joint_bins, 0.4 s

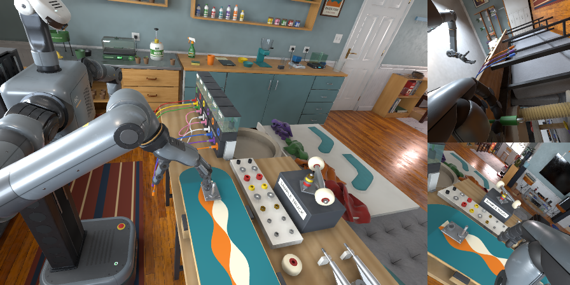R joints -22 85 50 106 -91 82 -173, 444 -421 1174, 0 0 -100, 100 0 0, 96, tips 17 -13 122, 29 106 123, 6 107 125, -18 107 121. L joints 26 73 -116 87 59 88 -74, 349 356 748, 95 -21 -21, 11 92 -38, 0, tips 16 -36 107, 24 -53 108, 6 -44 68, -13 -40 60. Torso joints 665. Base. Camera 393 -826 1570, 24 79 -56, 97 -21 12

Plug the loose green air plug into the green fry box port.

128 127 128 128 128 128 128 255 128 128 128 128 128 128 128 128 128 128 128 128 131 153 127 158 117 123 122 0 128 128 128 128 128 128 128 128 125 128 127 127 128 128 128 128
